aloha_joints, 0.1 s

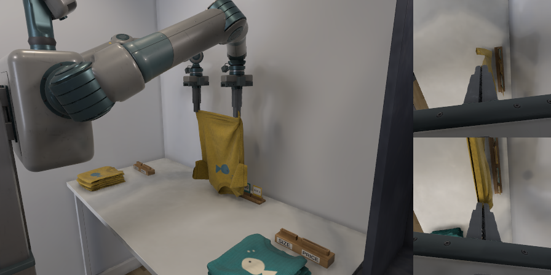R joints 118 10 -127 64 -51 77 148, 735 -95 423, 0 -1 -100, 95 -31 0, 3. L joints 117 19 -123 68 -58 80 -52, 734 174 423, 0 1 -100, 100 0 0, 2. Torso joints 842. Base. Camera -114 -859 582, 64 73 -22, 75 -66 -2
[2.039, 0.338, -2.150, 1.185, -1.009, 1.399, -0.903, 0.02, 2.057, 0.176, -2.217, 1.117, -0.893, 1.351, 2.584, 0.02, 0.842, 0.000, 0.000, 0.000]

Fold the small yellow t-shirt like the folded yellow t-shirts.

[2.048, 0.377, -2.157, 1.303, -1.034, 1.350, -0.836, 0.02, 2.071, 0.213, -2.227, 1.241, -0.916, 1.289, 2.629, 0.00, 0.842, 0.000, 0.000, 0.000]
